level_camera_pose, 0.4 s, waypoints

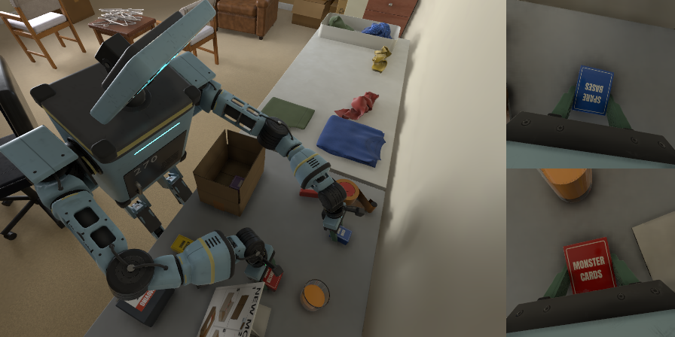R 79 890 246, 34 92 -17, -46 0 -89, 68. L 352 888 410, 31 93 -20, -53 -1 -85, 51. Base. Camera 905, 2 78 63, 100 -3 0
R520722312534592483454500411068 L588722352531593480447499415051 B500500500

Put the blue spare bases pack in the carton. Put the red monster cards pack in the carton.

R520703313533592482452500412058 L588708353531593480447499415041
